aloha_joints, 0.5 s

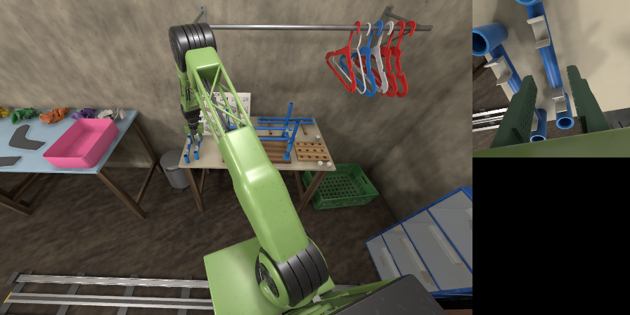R joints -9 56 95 -1 29 29, 913 130 72, 0 0 -100, -33 -94 0, 38. Torso joints 711. Base. Camera 14 169 890, 62 -22 -75, -33 -95 0
[-0.152, 0.985, 1.654, -0.010, 0.501, 0.499, 0.37, 0.711, 0.000, 0.000, 0.000]

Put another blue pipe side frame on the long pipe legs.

[-0.149, 1.054, 1.641, 0.016, 0.448, 0.473, 0.37, 0.711, 0.000, 0.000, 0.000]
